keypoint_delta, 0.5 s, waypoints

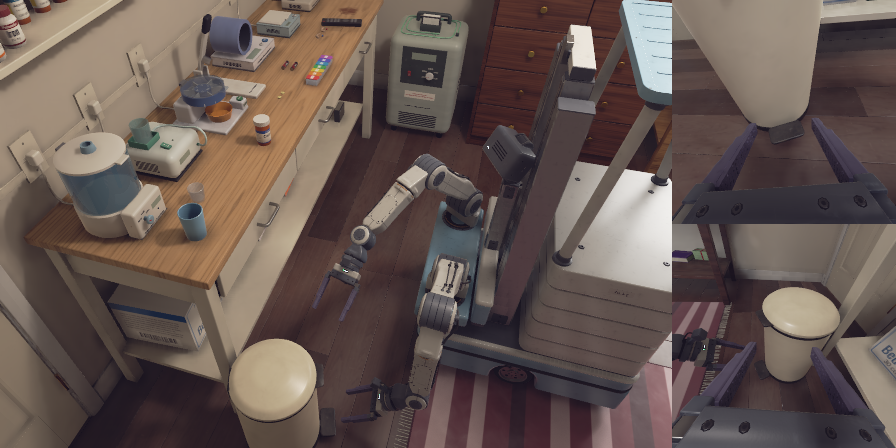R -38 1238 869, -44 50 -75, -87 -3 49, 80. L 18 1488 693, -81 58 14, 18 1 98, 80. Camera 1668, -1 71 71, 100 1 0

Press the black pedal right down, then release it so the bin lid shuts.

R500498501501500499501500499 L501498499501500502500501502
